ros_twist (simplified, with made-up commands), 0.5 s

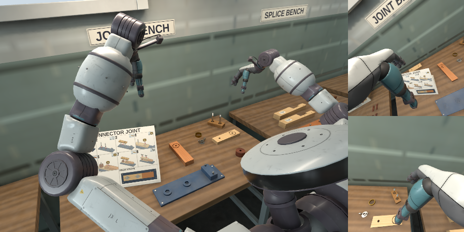R 879 -505 1205, 13 36 -92, 95 -32 1, 119, tips 21 -14 152, 30 130 154, 6 130 155. L 720 182 1408, 0 0 -100, -100 0 0, 119, tips 21 14 152, 30 -130 154, 6 -130 154. Base. Camera -76 387 1702, 80 -37 -48, -45 -89 -7

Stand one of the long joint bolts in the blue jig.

right_twist: {linear: {x: 0.043, y: 0.023, z: -0.017}, angular: {x: -0.38, y: 0.20, z: -0.10}}
right_gripper: {position: 0.119}
right_thumb: {thumb_x: 0.000, thumb_y: 0.000, thumb_z: 0.000}
right_index: {index_x: 0.000, index_y: 0.000, index_z: 0.000}
right_middle: {middle_x: 0.000, middle_y: 0.000, middle_z: 0.000}
left_twist: {linear: {x: 0.000, y: 0.000, z: 0.000}, angular: {x: 0.00, y: 0.00, z: 0.00}}
left_gripper: {position: 0.119}
left_thumb: {thumb_x: 0.000, thumb_y: 0.000, thumb_z: 0.000}
left_index: {index_x: 0.000, index_y: 0.000, index_z: 0.000}
left_middle: {middle_x: 0.000, middle_y: 0.000, middle_z: 0.000}
cmd_vel: {linear: {x: 0.000, y: 0.000}, angular: {z: 0.000}}
